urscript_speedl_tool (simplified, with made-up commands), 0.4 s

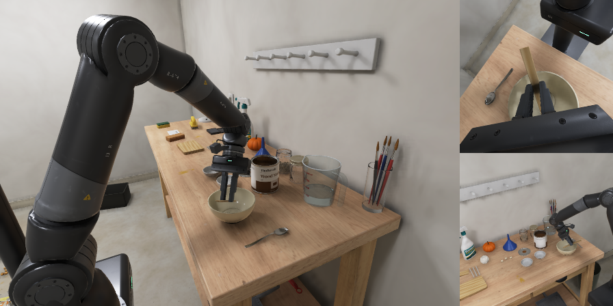R -28 376 600, -18 85 -50, -95 -1 32, 15. Camera 472, -2 37 93, 100 6 0

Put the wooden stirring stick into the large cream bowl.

speedl(in_tool([-0.039, 0.001, 0.062, 0.00, 0.01, 0.00]), a=5)
rq_move(193)
